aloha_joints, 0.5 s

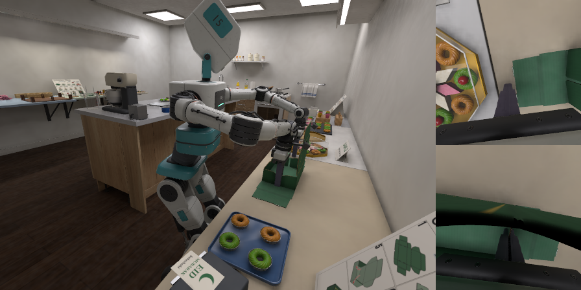R joints 85 33 -96 98 85 -82 82, 458 -130 835, 0 0 -100, -27 -96 0, 3. L joints 94 34 -109 72 99 -75 20, 564 245 839, 0 0 -100, -27 -96 0, 0. Torso joints 337. Base. Camera 374 -955 1290, -22 91 -34, 97 25 4
[1.639, 0.596, -1.911, 1.255, 1.721, -1.301, 0.351, 0.00, 1.491, 0.578, -1.683, 1.718, 1.482, -1.426, 1.423, 0.02, 0.337, 0.000, 0.000, 0.000]

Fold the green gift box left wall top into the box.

[1.621, 0.572, -1.903, 1.265, 1.714, -1.292, 0.387, 0.00, 1.483, 0.579, -1.688, 1.714, 1.475, -1.418, 1.420, 0.00, 0.337, 0.000, 0.000, 0.000]
